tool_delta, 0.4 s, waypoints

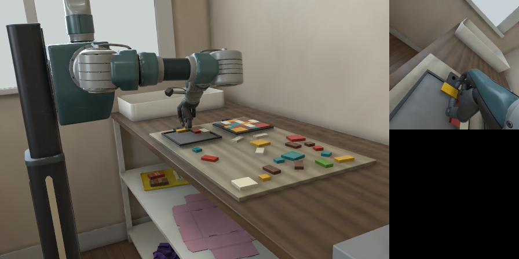R -61 364 1422, -1 100 1, -38 -1 92, 15, tips 17 26 107, 17 68 108, 6 43 73, -10 40 63, -21 40 58. Base. Camera 400, -2 25 97, 100 7 0

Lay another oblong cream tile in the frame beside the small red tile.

R392390486500500499501t500501500i500500500m500500501r500500503l500500501 B500500500
